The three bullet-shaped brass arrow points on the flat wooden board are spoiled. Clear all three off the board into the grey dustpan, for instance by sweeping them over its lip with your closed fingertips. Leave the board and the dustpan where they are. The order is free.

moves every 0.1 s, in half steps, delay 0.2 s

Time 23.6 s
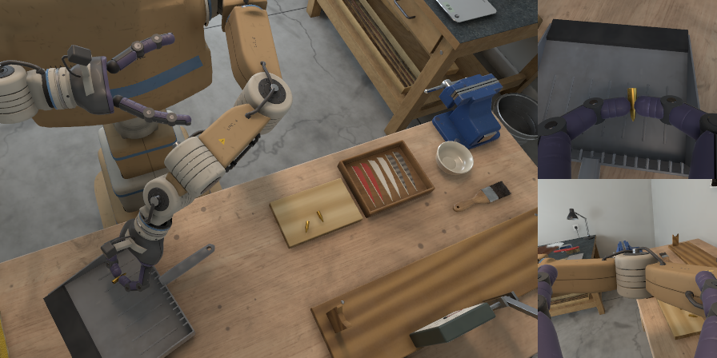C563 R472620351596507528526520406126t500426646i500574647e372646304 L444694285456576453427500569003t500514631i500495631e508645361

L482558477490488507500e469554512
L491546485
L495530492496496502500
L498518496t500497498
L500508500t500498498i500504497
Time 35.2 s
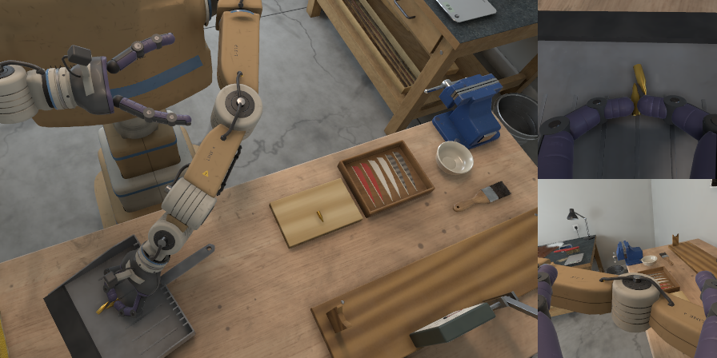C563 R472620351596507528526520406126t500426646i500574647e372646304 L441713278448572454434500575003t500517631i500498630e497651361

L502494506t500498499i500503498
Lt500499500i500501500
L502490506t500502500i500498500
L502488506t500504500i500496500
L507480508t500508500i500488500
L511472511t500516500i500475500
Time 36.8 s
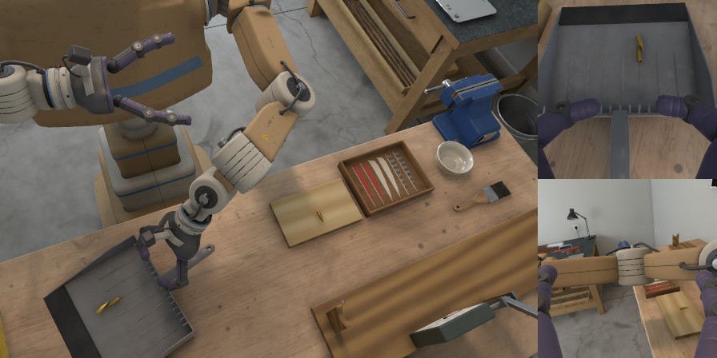C563 R472620351596507528526520406126t500426646i500574647e371646304 L464689292451577460438501579046t500532630i500469631e523644366

L600504553506492494500e574486553
L598504553506490494500e570476555
L596504552504490494500e562482556
L598504553504490494500e558480562
L598504553504492494500e552476561
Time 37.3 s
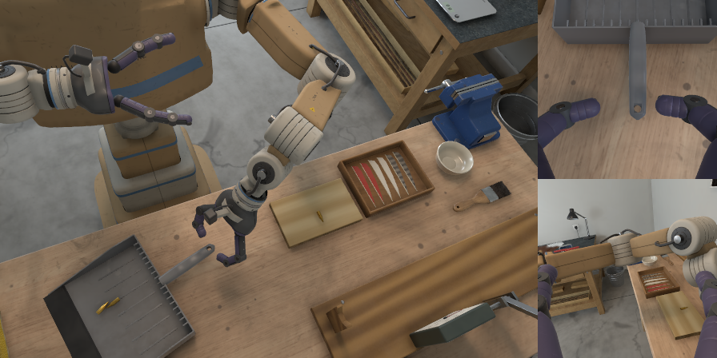C563 R472620351596507528526520406126t500426646i500574647e372646304 L488690303456581462436501577046t500532630i500469631e543642379

L596502552506492494500
L594502550506490494500
L596502550504490494500e532490558
L596504550504490494500e528482558
L596504550503490492500e524484553
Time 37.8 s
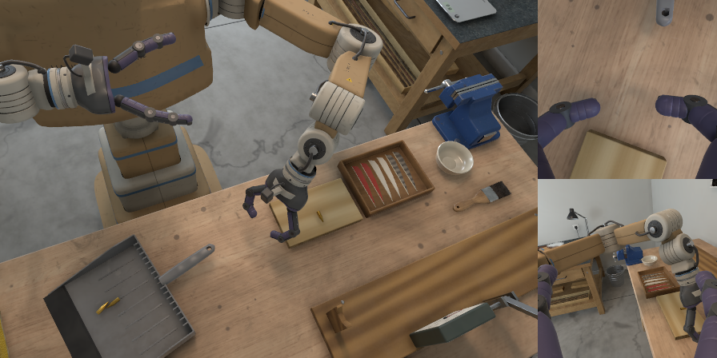C563 R473620351596507528526520406126t500426646i500574647e371646304 L517692318465585461429503570046t500532630i500469631e557638396

L594506550503490492500e518492551
L589512548504492494500
L577522537504494496500
L560536526502494496500
L533542514
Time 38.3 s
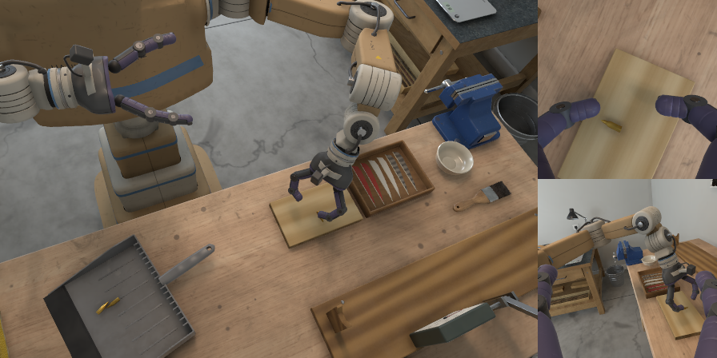C563 R473620351596507528526520406126t500426646i500574647e371646304 L543694330473588460423505564046t500532630i500469631e563635412

L512538503
L500522498
hold
hold
hold
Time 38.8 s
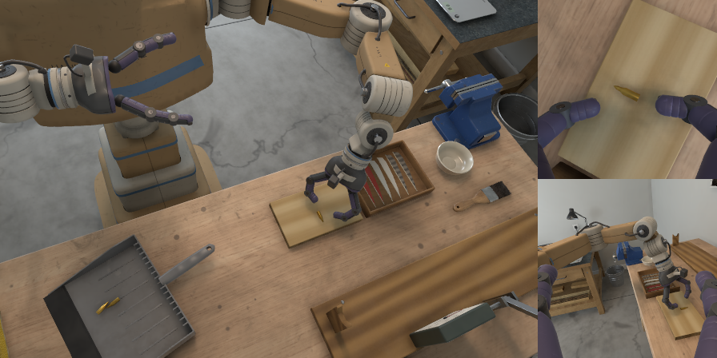C563 R473620351596507528526520406126t500426646i500574647e371646304 L552704333475589461422506562046t500532630i500469631e564639415

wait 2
L496496500
L494496498
L492496497
L494496498
hold
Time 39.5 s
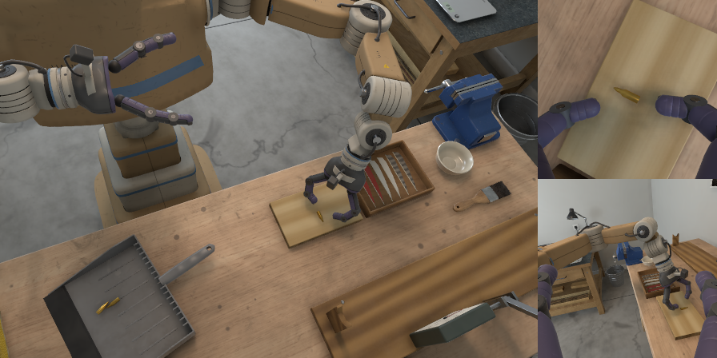C563 R473620351596507528526520406126t500426646i500574647e371646304 L552704333476589460422506562046t500532630i500469631e564639414

hold
L498508500t500496500i500505500
L496520498502500498500
L496522496t500497500i500505500
L496518498t500495500i500505500
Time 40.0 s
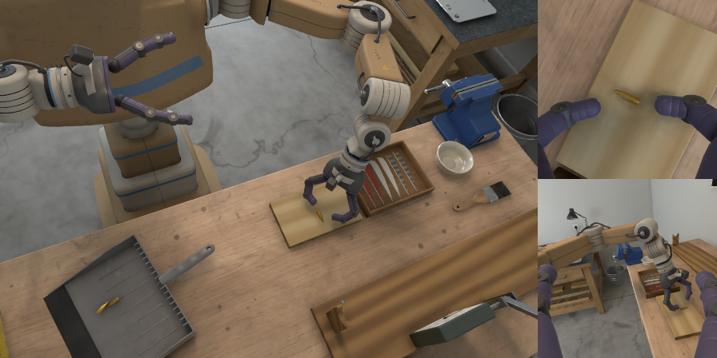C563 R473620351596507528526520406126t500426646i500574647e371646304 L551706332476589461422506562043t500530630i500471631e564639414

L496514500t500495500i500505500
L496508498i500505500
L496502500t500497500i500505500
Lt500498500i500505500
Lt500497500i500505500
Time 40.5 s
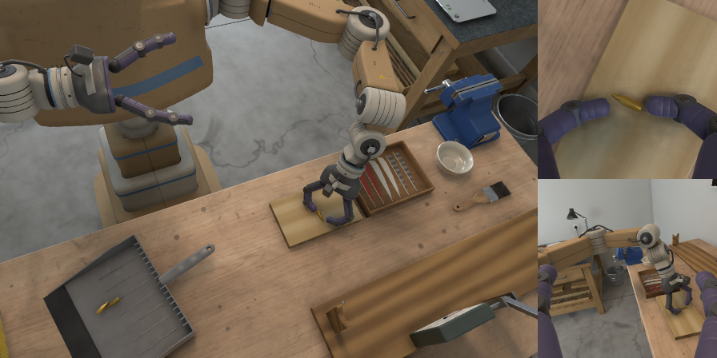C563 R473620351596507528526520406126t500426646i500574647e371646304 L551710332476589461422506562030t500524630i500477630e563642412

Lt500497500i500505500
Lt500496500i500505500
Lt500496500i500505500
Lt500496500i500505500
Lt500496499i500505500
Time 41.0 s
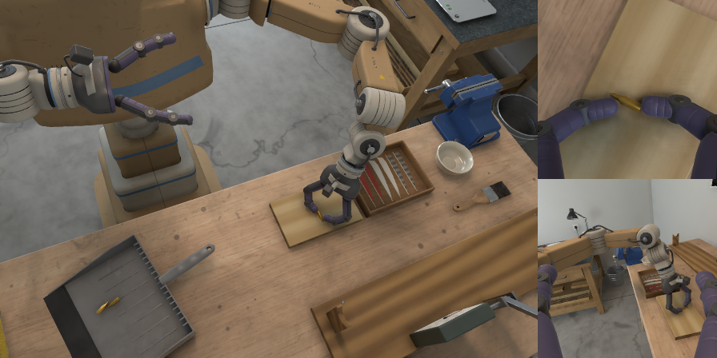C563 R473620351596507528526520406126t500426646i500574647e371646304 L551710332476589461422506562018t500519630i500485630e563642412

Lt500496499i500505500
Lt500499499i500502499
Lt500497498i500505497
L496498500t500497499
Li500504498
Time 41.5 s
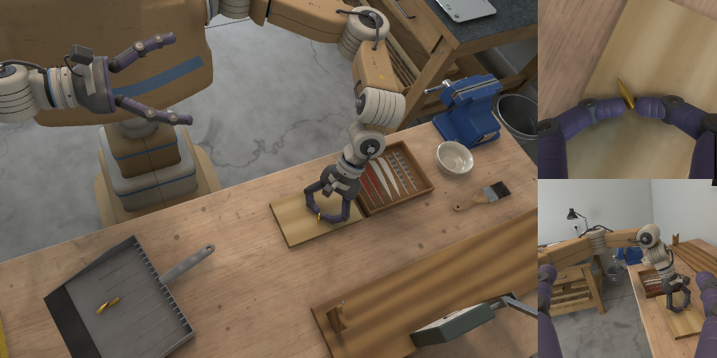C563 R473620351596507528526520406126t500426646i500574647e371646304 L551710332476589461422506562008t500515630i500491630e563642412

hold
Li500503500
Lt500498499
hold
Lt500497499
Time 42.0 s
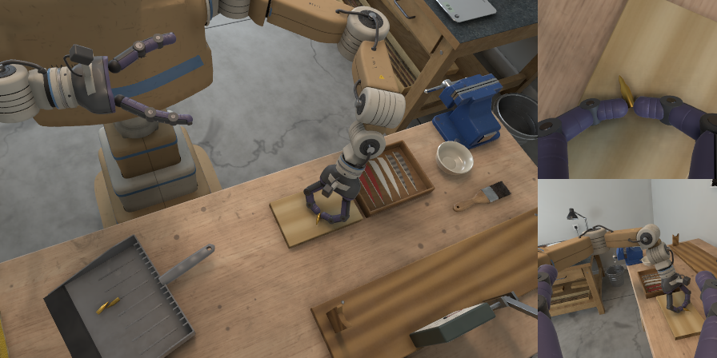C563 R473620351596507528526520406126t500426646i500574647e371646304 L551710332476589461422506562004t500513629i500493629e563642412

Li500503499
hold
Lt500498499
L498496502t500499500i500501500
Lt500501500i500499500
L496494500500494500500t500504500i500497500
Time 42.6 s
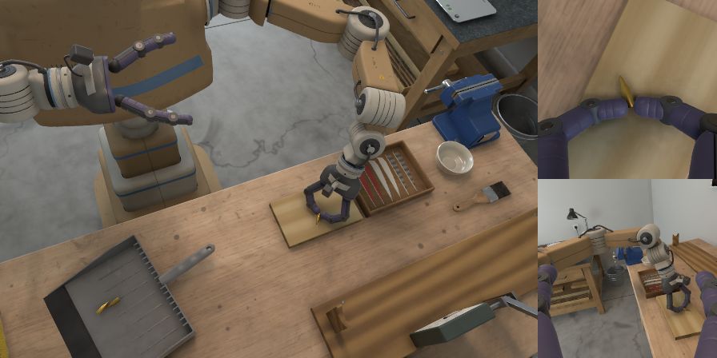C563 R473620351596507528526520406126t500426646i500574647e371646304 L551710332476589461422506562004t500513630i500493629e563642412

L496494498500486500500t500506500i500494500
L494496496500478500500t500504500i500491501
L494496496500474500500
L496498496500470500500
L496498496500470500500i500497501
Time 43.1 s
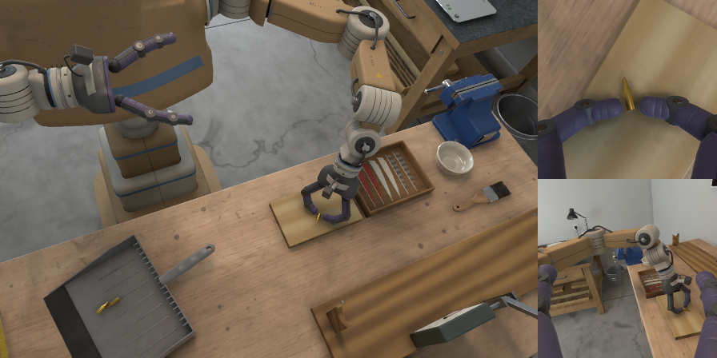C563 R473620351596507528526520406126t500426646i500574647e371646304 L551710331480589459416506555013t500518630i500488629e563642413

L496498498500482500500
hold
hold
Lt500494500i500505500
hold
Li500505500
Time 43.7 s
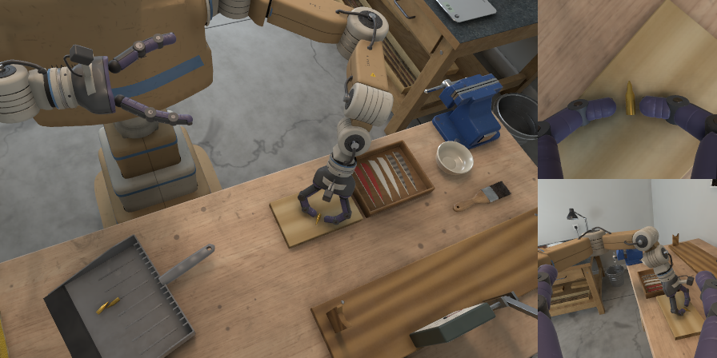C563 R473620351596507528526520406126t500426646i500574647e371646304 L550710330488589457408506538019t500518630i500483631e563643414

Lt500497500i500505500
Lt500498500i500505500
Lt500497500i500505500
Lt500497500i500505500
Lt500496500i500505500
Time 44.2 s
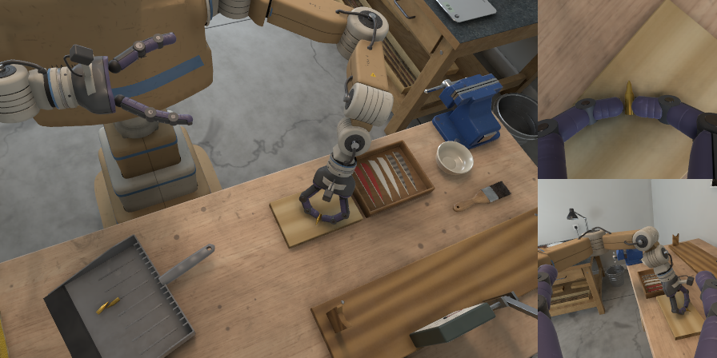C563 R473620351596507528526520406126t500426646i500574647e371646304 L550710330487589457408506538006t500512630i500489631e564643414

Lt500500499i500503498
Lt500498498i500506496
hold
Lt500496498i500506497
hold
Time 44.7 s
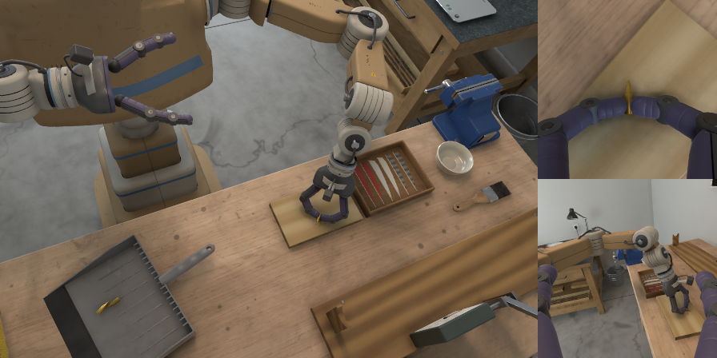C563 R473620351596507528526520406126t500426646i500574647e371646304 L550710330487589457408506538003t500511630i500492631e564643414

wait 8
L496500502
hold
hold
L498490502
L498480502
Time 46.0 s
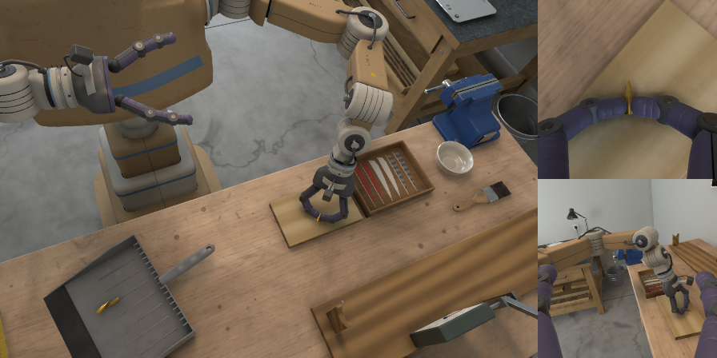C563 R473620351596507528526520406126t500426646i500574647e371646304 L550710330488589456408506538003t500511630i500492631e564643414

L494464500498502500500
L486452499500506500500e499474488
L469438488500514502500
L448436479500522504500
L430446473500526504500
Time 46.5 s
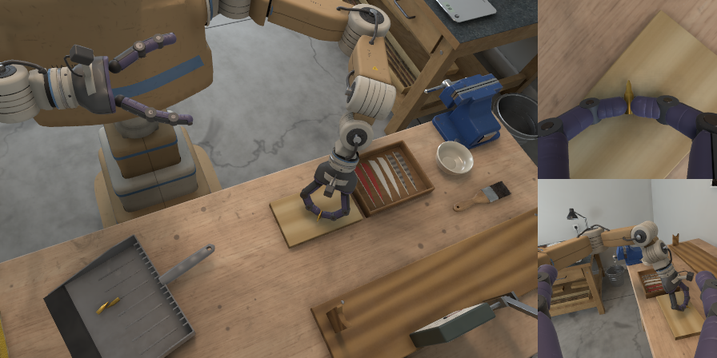C563 R473620351596507528526520406126t500426646i500574647e371646304 L550706330487589456408506539003t500511630i500492631e564640414

L416464468500528504500
L407478462500530504500
L405488462500528504500
L405492462498528504500
L403492463498528504500e461492434
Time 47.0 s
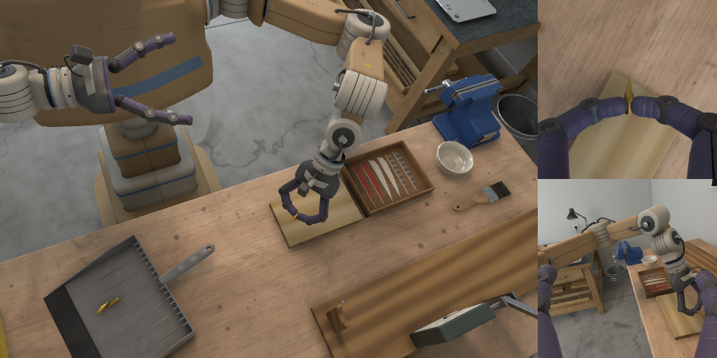C563 R473620351596507528526520406126t500426646i500574647e371646304 L533693323475589461419503558003t500511630i500492631e559635401

L403492463498530504500e455490433
L405492464498526504500e452490437
L403492465498520504500
L403492463498512504500
L405494464498502504500
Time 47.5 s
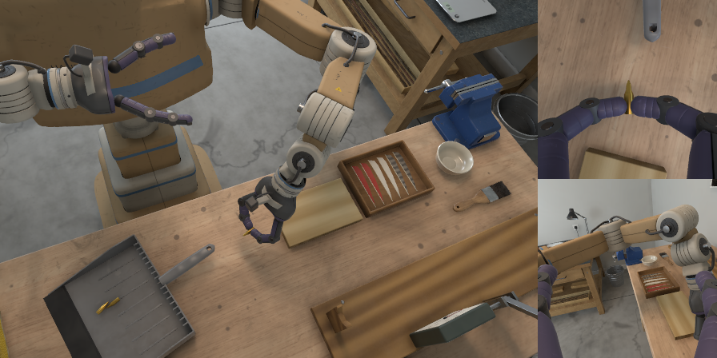C563 R473620351596507528526520406126t500426646i500574647e371646304 L508692313463587469437501577003t500511630i500492631e549633385

L401492465
L403492465496496502500
L405492464494496504500
L405494464496496504500
L403496465496496504500
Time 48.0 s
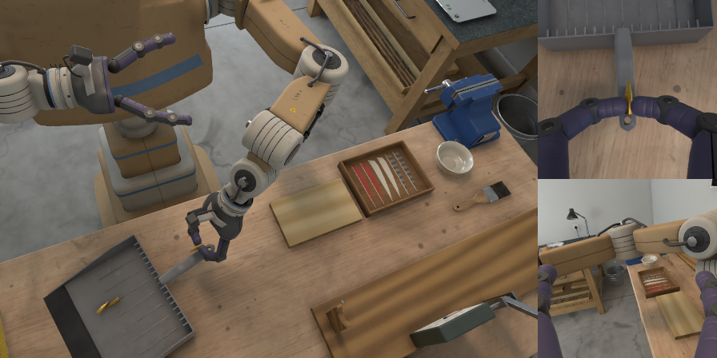C563 R472620351596507528526520406126t500426646i500574647e371646304 L480690302458586470441500581003t500511630i500492631e533633371

L405504464494496504500
L409520464494496506500
L423540465494498506500e426540479
L436558468492498507500e433558483
L452566475e444560496
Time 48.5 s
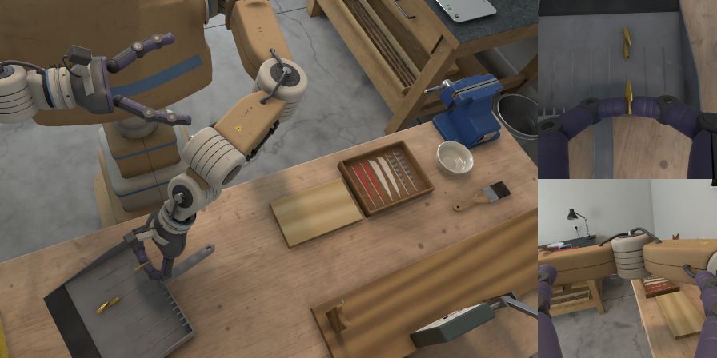C563 R472620351596507528526520406126t500426646i500574647e371646304 L454692292455583466439499579003t500511630i500492631e514635362

L467566482494498504500e454548497
L479554489
L487544493
L494530496
L498516500
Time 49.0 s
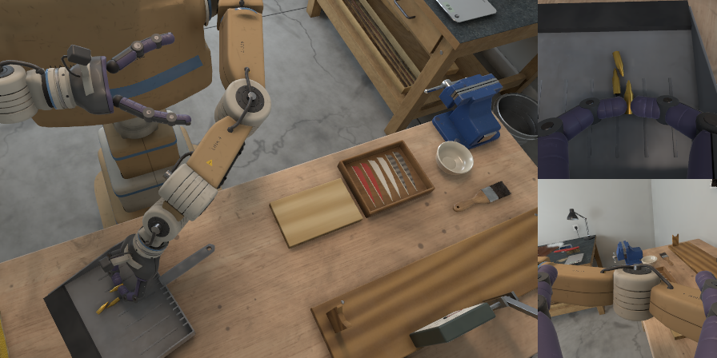C563 R472620351596507528526520406126t500426646i500574647e372646304 L442707286453580463438499578003t500511630i500492631e499647360

L498506502
L500500504
hold
hold
hold
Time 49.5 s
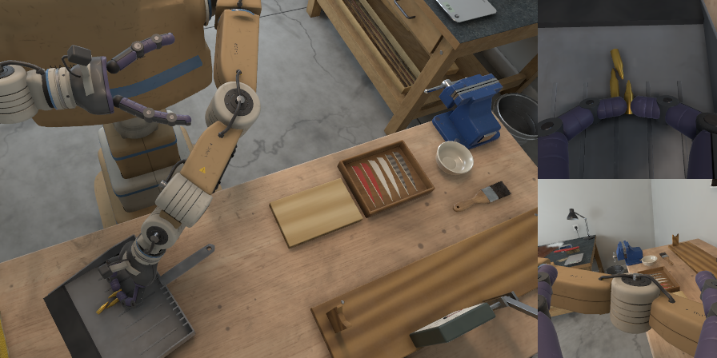C563 R472620351596507528526520406126t500426646i500574647e371646304 L440713284452579462438500578003t500511630i500492631e496649360

L502498506
L505498508
hold
L505496508
hold
hold
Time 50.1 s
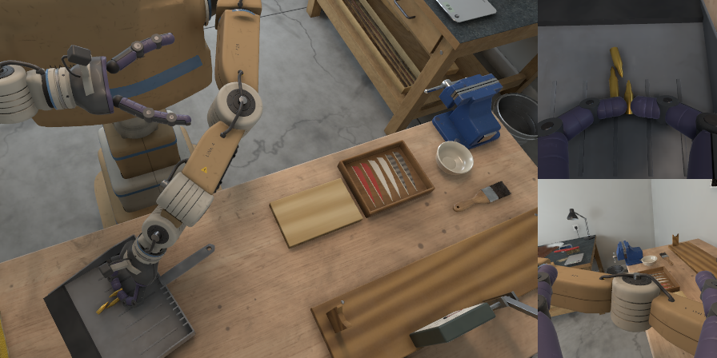C563 R472620351596507528526520406126t500426646i500574647e371646304 L441713284452579462438500578003t500511630i500492631e497649360

Li500506496
Lt500498499i500503498
L502494506t500501500i500499500
L502490506t500503500i500497500
L504488506t500505500i500495500
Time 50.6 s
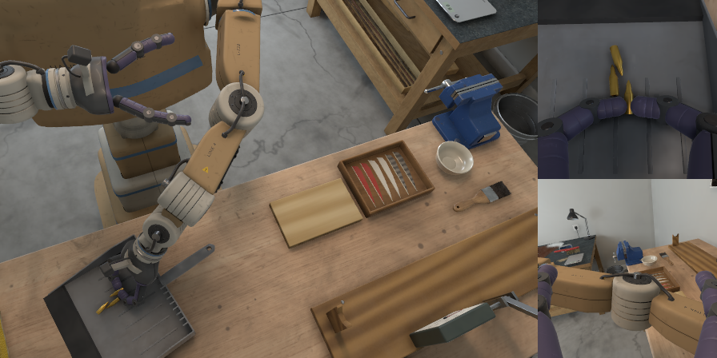C563 R472620351596507528526520406126t500426646i500574647e371646304 L441713285452579462438500578003t500511630i500492631e497650360

L507480508t500512501i500487500
L509470511t500520501i500477500
L517454517t500520504i500477504
L526438522
L544428529502500498500i500492503
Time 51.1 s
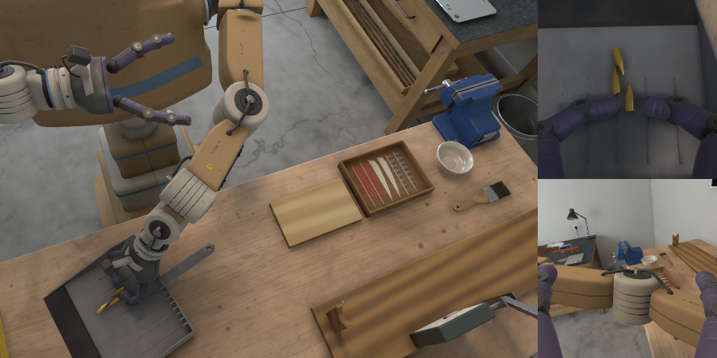C563 R472620351596507528526520406126t500426646i500574647e371646304 L442709285453579462438500578025t500523631i500481631e500649360

L560422534504502496500
L575430539504502496500
L589444544506502496500t500499499
L597464545506502496500t500499500
L601476543506500496500e575476537
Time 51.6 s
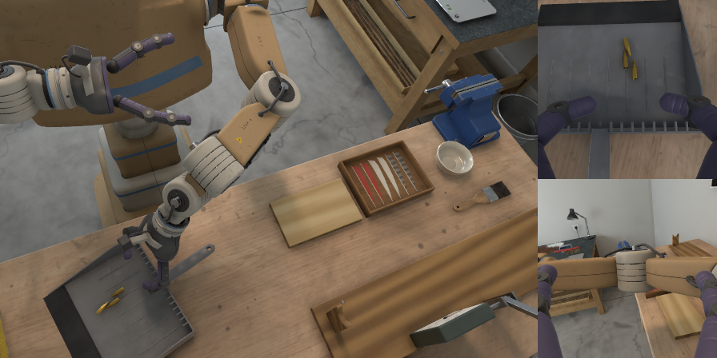C563 R472620351596507528526520406126t500426646i500574647e371646304 L455692292454581463438501578055t500536635i500465635e515642363

L605482543506500496500t500500501e577462543
L605484545506502496500e574454549
L605484545504502496500e568458553
L603484543504502496500e556460552
L595484540506502496500e545466543
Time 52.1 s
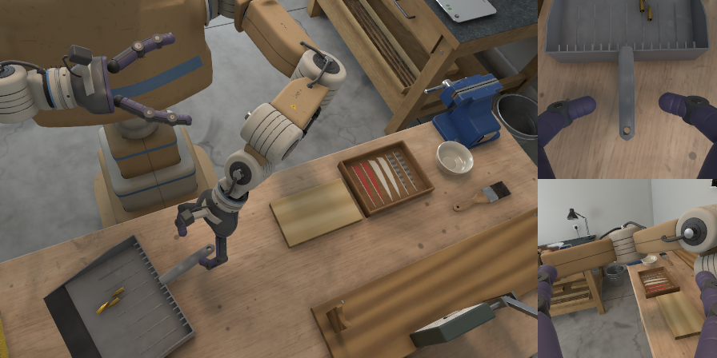C563 R472620351596507528526520406126t500426646i500574647e372646304 L479686302457584466438501578054t500536635i500465635e536634373

L583486534e535476538
L566488530e522482531
R498498502 L550492523502500498500e516482523
L527494514
hold
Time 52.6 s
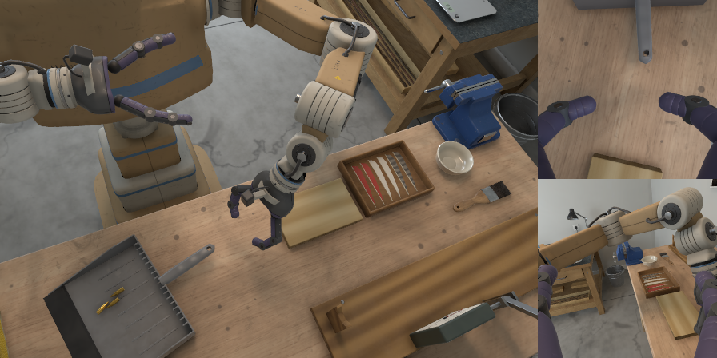C563 R473620351596507528526520406126t500426646i500574647e371646304 L506682312459586469439500579054t500536635i500465635e549627386

hold
hold
hold
hold
L496498498
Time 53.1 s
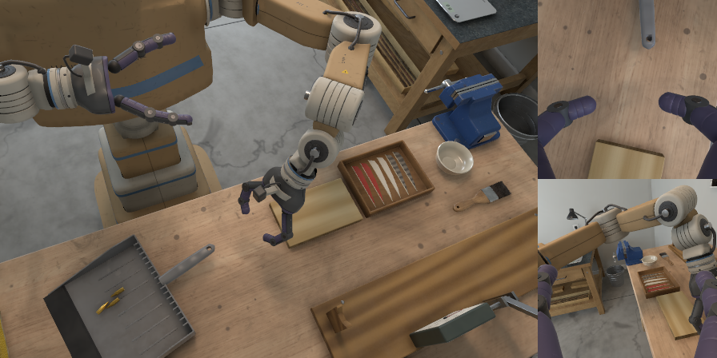C563 R473620351596507528526520406126t500426646i500574647e372646304 L510682314460586469439500579054t500536635i500465635e550625388

hold
L496498500
hold
hold
hold
hold
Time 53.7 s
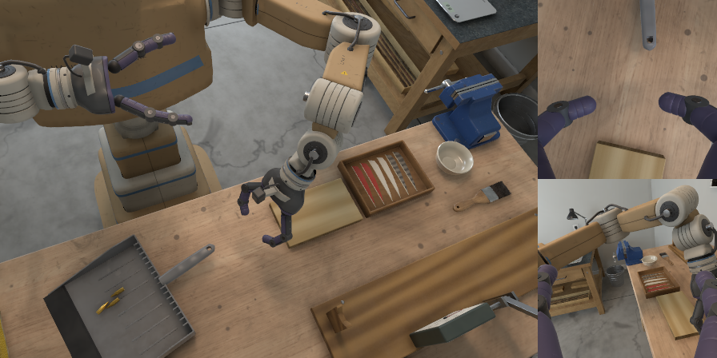C563 R473620351596507528526520406126t500426646i500574647e372646304 L510682313460586469439500579054t500536635i500465635e550625387

hold
hold
hold
hold
hold
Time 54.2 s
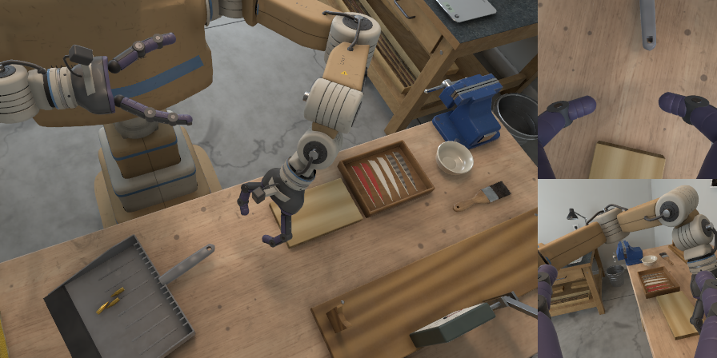C563 R473620351596507528526520406126t500426646i500574647e372646304 L510682313460586469439500579054t500536635i500465635e550625387

done
